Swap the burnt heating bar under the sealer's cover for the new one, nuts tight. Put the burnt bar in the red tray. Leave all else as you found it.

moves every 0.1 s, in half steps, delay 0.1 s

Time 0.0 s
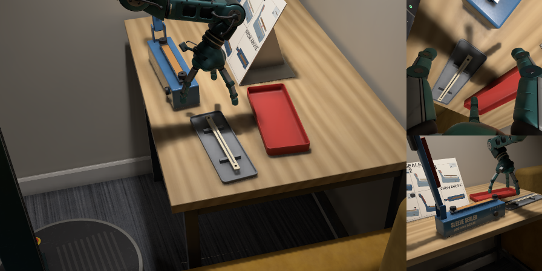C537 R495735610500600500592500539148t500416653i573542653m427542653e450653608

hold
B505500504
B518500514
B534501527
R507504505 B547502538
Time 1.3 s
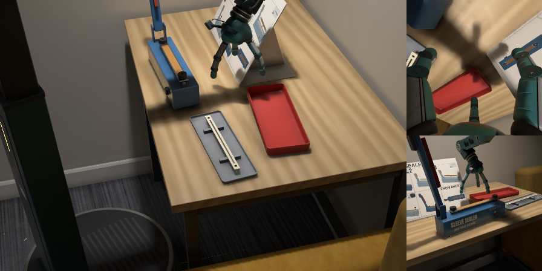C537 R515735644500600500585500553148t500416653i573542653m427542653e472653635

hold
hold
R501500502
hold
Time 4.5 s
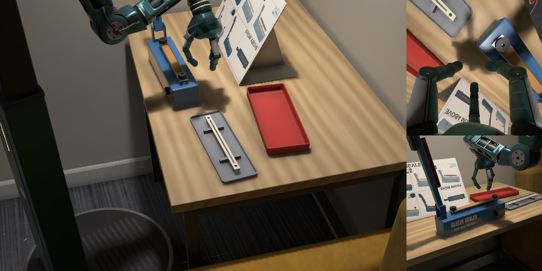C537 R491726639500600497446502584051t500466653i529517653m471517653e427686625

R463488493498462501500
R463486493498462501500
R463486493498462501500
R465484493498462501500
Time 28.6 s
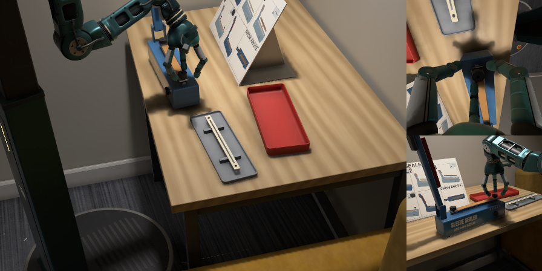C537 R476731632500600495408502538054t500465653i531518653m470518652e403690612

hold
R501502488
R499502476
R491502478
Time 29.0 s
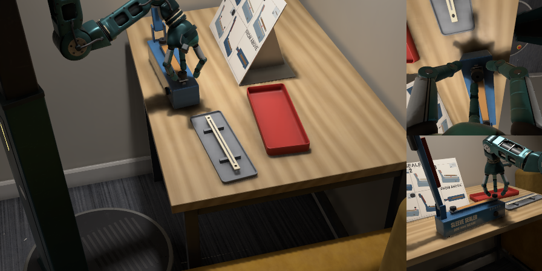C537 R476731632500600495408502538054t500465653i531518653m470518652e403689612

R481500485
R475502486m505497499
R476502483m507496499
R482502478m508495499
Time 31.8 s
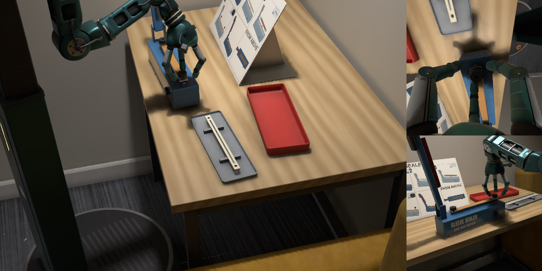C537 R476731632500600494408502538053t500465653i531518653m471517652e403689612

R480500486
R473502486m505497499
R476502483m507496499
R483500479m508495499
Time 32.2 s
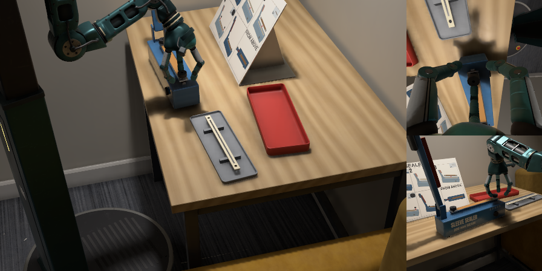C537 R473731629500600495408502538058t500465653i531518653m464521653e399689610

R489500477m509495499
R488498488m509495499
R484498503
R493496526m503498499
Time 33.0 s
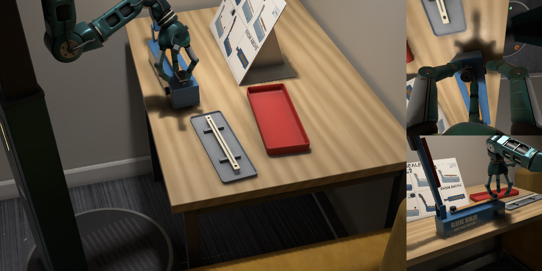C537 R471730631501600495408503538052t500465653i531518653m472516652e399689610

R514502478
R491500478
R480500486
R474500488
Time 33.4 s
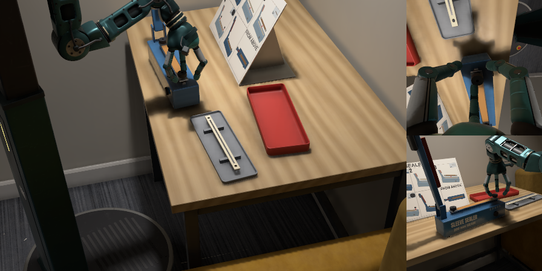C537 R476731629500600495408502538057t500465653i531518653m465520653e401689611

R477500485m507496499
R485500478m508495499
R489502478m508495499
R488500488m509495499
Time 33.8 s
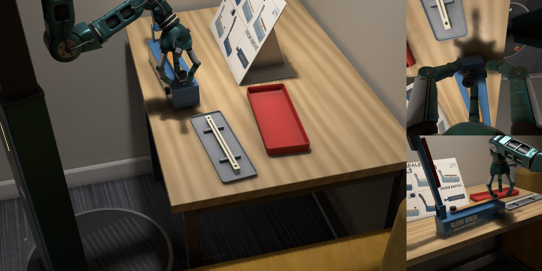C537 R471731627500600495407502538057t500465653i531518653m465520653e397689609

R486498503
R493496526
R507498541m498501500
R524504544m496502501
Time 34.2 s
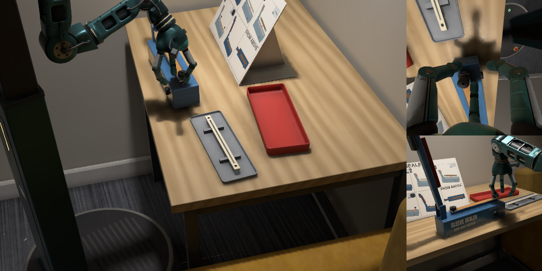C537 R469730627501600495408502538051t500465653i531518653m473515652e395689608

R533510535
R525510519
R510506506m499501500
R500502500
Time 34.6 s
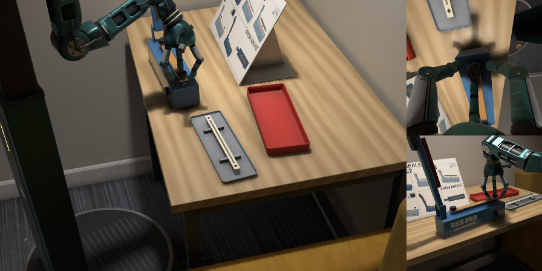C537 R474732634500600494408502538053t500465653i531518653m470517653e402689611

hold
R500500500
hold
hold
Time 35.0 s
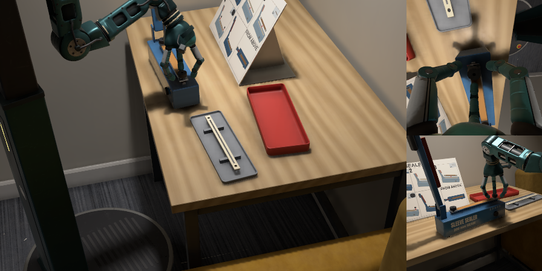C537 R474732634500600495408502538054t500465653i531518653m470518653e402689611

hold
Rt500505500i495497500m505497500
hold
Rt500505500
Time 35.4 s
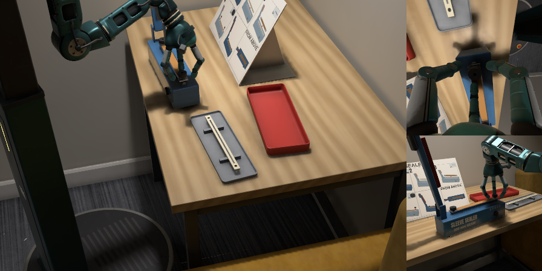C537 R474732634500600495408502538052t500466653i530517653m470517653e402689611

Rt500505500i495497500m505497500
Rt500505500i495497500m505497500
Rt500505500i495497500m505497500
Rt500505500i495497500m505497500
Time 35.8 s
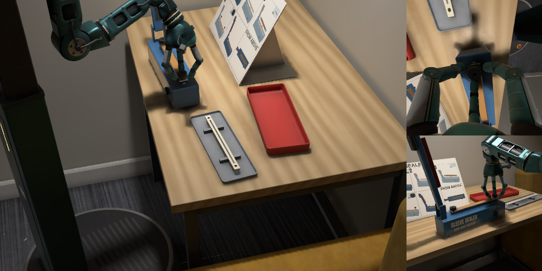C537 R474732635500600495408502538038t500473653i524514653m476514653e402689611

Rt500505500i495497500m505497500
Rt500505500i495497500m505497500
Rt500505500i495497500m505497500
Rt500505500i499500500m501499500
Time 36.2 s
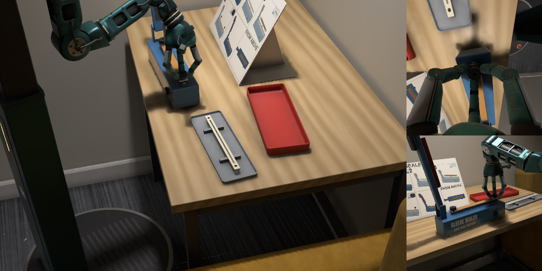C537 R474732634500600495408502538026t500479653i519511653m482511653e402689611

Rt500502499i496498498m504497498
Rt500506497i490494495m510494495
Rt500510495i485491492m515491492
R500498500t500511495i485491492m515491492
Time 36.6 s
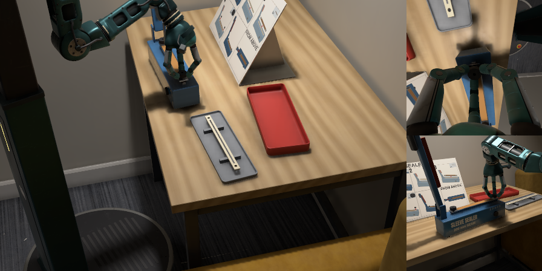C537 R474732634500600495408502538023t500480652i517510653m483510653e402689611

R500494500
R500494500
hold
hold
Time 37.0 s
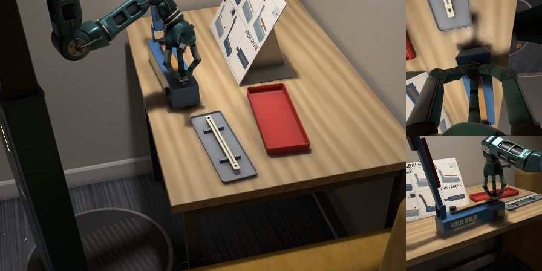C537 R474731634500600495408502538022t500481652i517510652m483510653e402689611

R500490500
R504480503
R522472514500498500500
R547474528500496500500
R573490544500492500500
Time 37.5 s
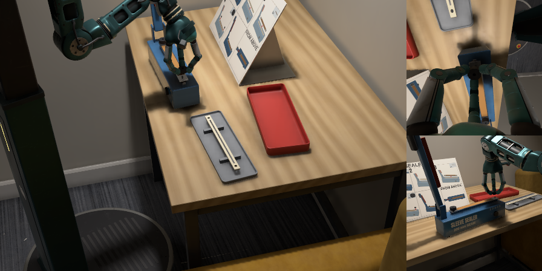C537 R476728635501600495407503538022t500481652i517510652m483510653e405690613

R586510553500492500500
R581528552500492500500
R568538543500494500500
R545542529500494500500
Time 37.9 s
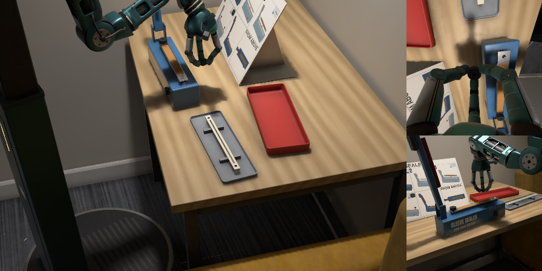C537 R491729645500600494406502533022t500481652i517510652m483510653e419688621

R529542519501496497500
R516544510
R510548506
R504550503
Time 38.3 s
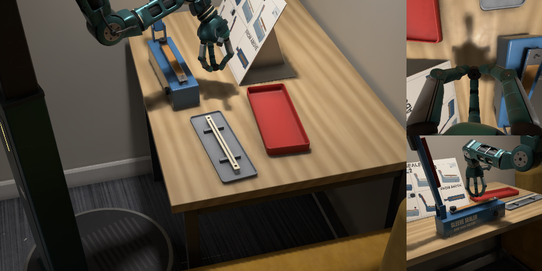C537 R499738650501600494405502530022t500481652i517510652m483510653e425686625

R501552502
R500550500
R500548500
R500544500
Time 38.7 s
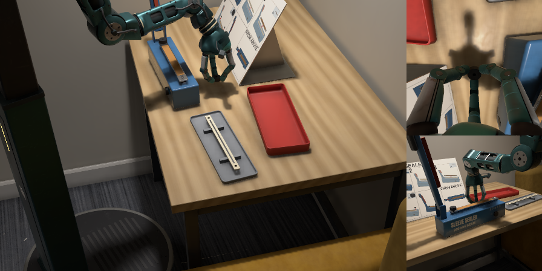C537 R499748650501600494405502530022t500481652i517510652m483510653e425686625

R500540500
R500524500
hold
hold
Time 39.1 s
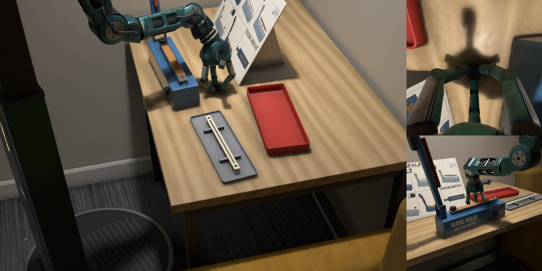C537 R499756650501600495405503530022t500481652i517510652m483510653e426686625

hold
Rt500508497i489494495m511494495
Rt500503499i496498499m504498499
Rt500499500i501500500m499500500
Rt500499500i501501500m499501500
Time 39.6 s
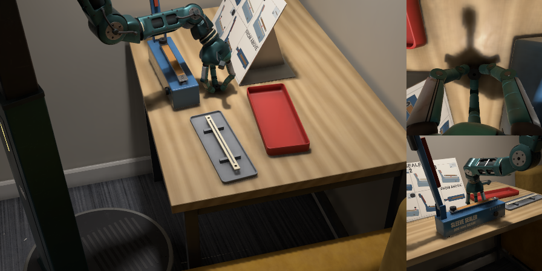C537 R499756650501600495405503530023t500480652i517510653m483510653e426686625

Rt500498499i501501499m498501499
Rt500498499i502501499
Rt500494500i505503500m495503500
Rt500489500i509505500m491505500
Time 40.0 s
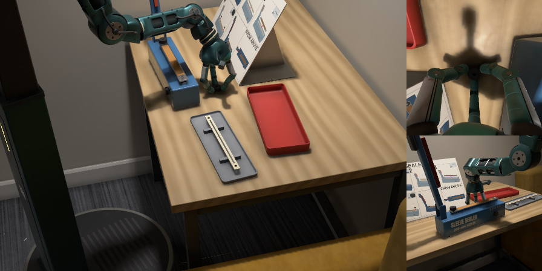C537 R499756650501600495405503530028t500478652i519511652m481511652e426686625

Rt500488500i511506500m489506500
Rt500491500
hold
hold
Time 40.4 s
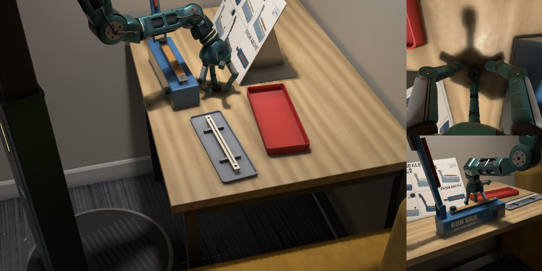C537 R499756650501600495405503530052t500465652i530517652m471517653e426686625

hold
R500494500
R500486500
R500478500
R499472503500498500500
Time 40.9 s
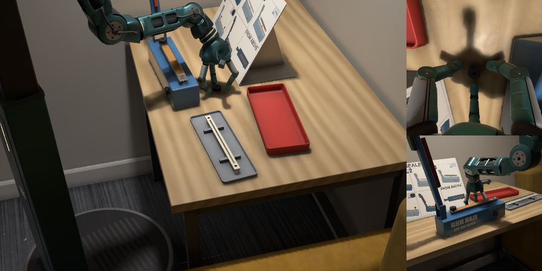C537 R499755650501600495405503530054t500465652i531518652m469518653e426686625

R493456517501490502500
R487442537503482501500
R478436560503472501500
R470440575503464501500
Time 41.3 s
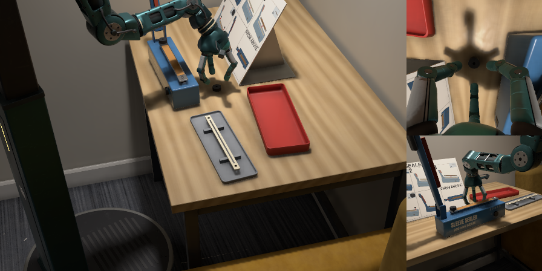C537 R498746653501600496403502524054t500465652i531518652m469518653e424687625

R465444579503460501500
R462446577504460500500
R458454569504460500500
R450462562505460502500
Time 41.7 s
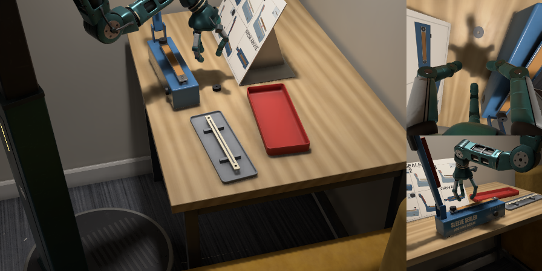C537 R492734669503600498400503498054t500465652i531518652m469518653e422687628

R442470551504460500500
R434476543504460500500
R426486534504460500500
R420494528504460500500
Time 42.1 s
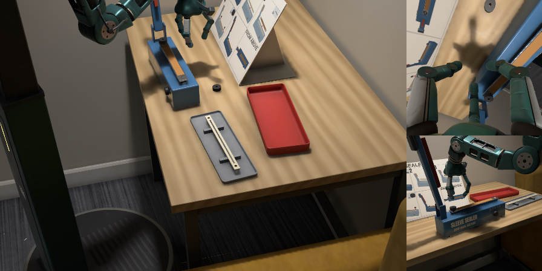C537 R480728680503600501405504469054t500465652i531518652m469518653e418687627

R417498521504460498500
R420500519504462498500
R435500514504470498500
R454500511503480501500
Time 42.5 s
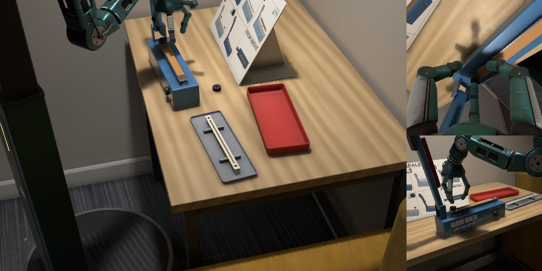C537 R464727686504600505417506444054t500465652i531518652m469518653e411689621

R476500505503490501500
hold
hold
hold
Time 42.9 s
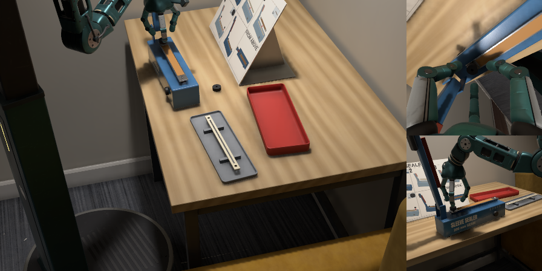C537 R457727687504600507423507437054t500465652i531518652m469518653e408689618

R497508508
R495516516
R495522513
R500524504
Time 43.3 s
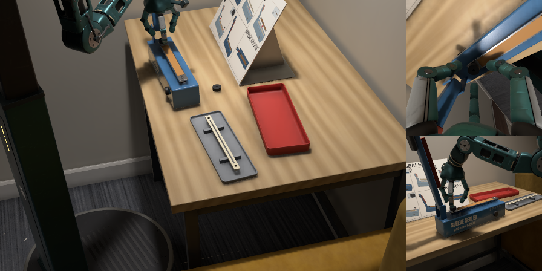C537 R457728689504600507423507437054t500465652i531518652m469518653e409689619

R500516500
hold
R500500500500498500500
hold
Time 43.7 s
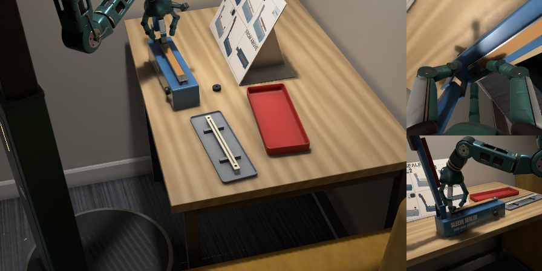C537 R457731689504600507423507437054t500465652i531518652m469518653e408689619

hold
R513502503500502500500
R526504503
R532504498
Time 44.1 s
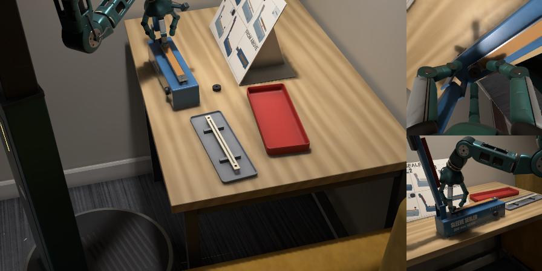C537 R457732689503600507423507436054t500465652i531518652m469518653e409689619

R529504490
R514502482
R502500477m504498499
R499502471m507496499
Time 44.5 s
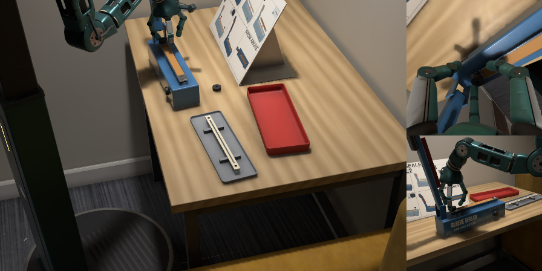C537 R462732688503600507423507437059t500465652i531518652m464521653e410689620

R506500471m509495498
R513500471m511494498
R515500477m512493497
R506498481m513492497
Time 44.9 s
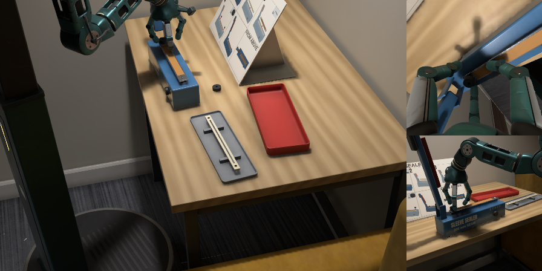C537 R462732683503600507423506437060t500465652i531518652m463522654e408689617

R492496488m513492497
R476496505m509495498
R469498527m499501501
R484500546m494503502
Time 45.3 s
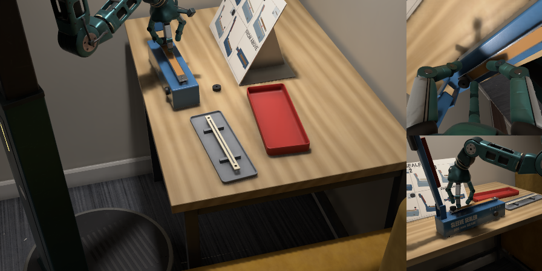C537 R461732681503600507423507437049t500465652i531518652m476514651e406690615

R505502551
R521502530m495503501
R526504503
R516502483
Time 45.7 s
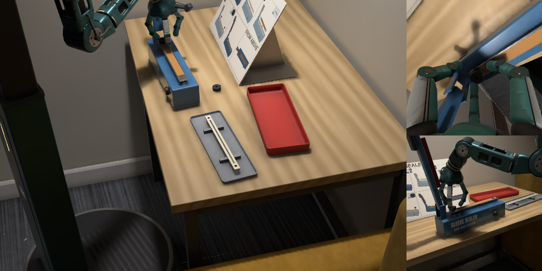C537 R461732689504600506423507437054t500465652i531518652m470517653e410689620

R504500476m503498499
R499502471m506496499
R505502469m509495498
R513502471m510494498
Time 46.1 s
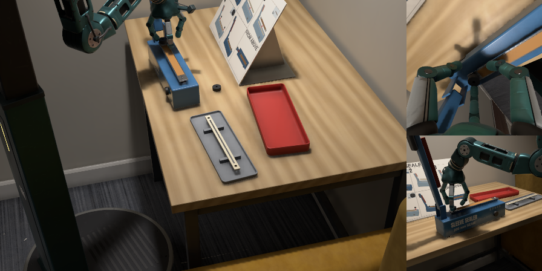C537 R462732686503600507423507437060t500465652i531518652m463522653e409689618

R515500477m512493498
R506498481m513492497
R493496486m514492497
R476496505
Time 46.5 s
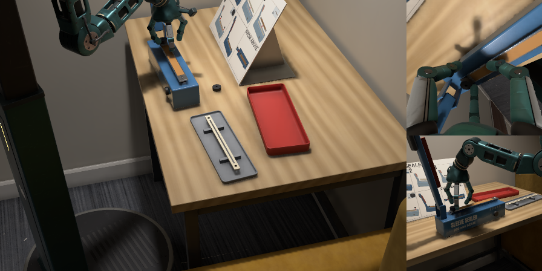C537 R463732681503600507423507437056t500465652i531518652m467519653e407689616

R469498527m500500501
R483500546m495503501
R507502550m494504502
R523502529m495503501
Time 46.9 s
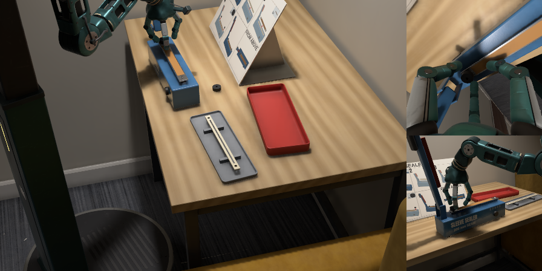C537 R459732685504600506423507437051t500465652i531518652m474515651e408689617

R528504502m497502501
R515502481
R503500474
R498502470m506496499
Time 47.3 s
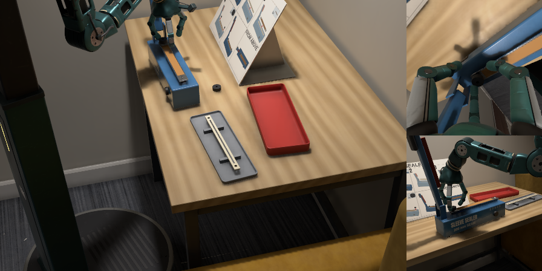C537 R463732689503600507423507437059t500465652i531518652m463521653e410689620

R504502471m509495498
R512502474m510494498
R515500477m512493497
R506498479m513492497
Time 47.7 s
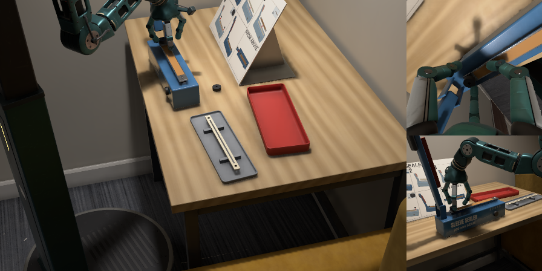C537 R462732683503600507423507437060t500465652i531518652m462522654e408689617

R493496486m514492497
R476496505m510494498
R469498527m500500501
R484500546m495503501
